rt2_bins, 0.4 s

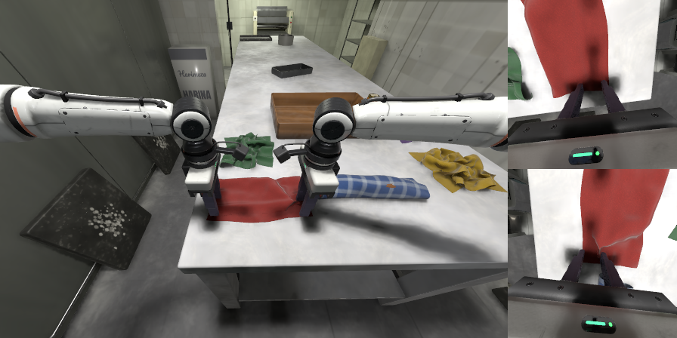R 417 -137 23, 0 0 -100, 100 1 0, 40. L 422 108 23, 0 0 -100, -100 -1 0, 45. Base. Head 0 45. Camera 152 0 429, 71 0 -71, 0 -100 0

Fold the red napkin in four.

0 129 120 151 127 127 126 176 130 138 156 128 129 128 176 128 128 128 128 128
